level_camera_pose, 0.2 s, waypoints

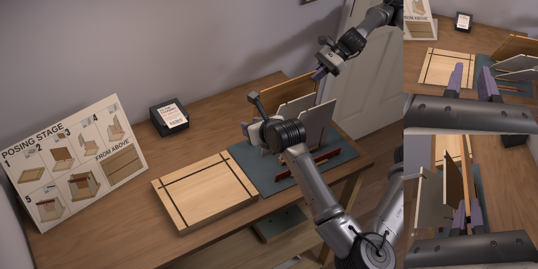R 386 1033 1242, -72 58 -38, -46 0 89, 6. L 131 905 874, -38 58 72, 88 0 47, 28. Base. Camera 1293, 0 73 68, 100 1 0
R597758560428558462454500589006 L533726468462558572588500547028 B500500500

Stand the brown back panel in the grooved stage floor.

R597758561427557462454499589000
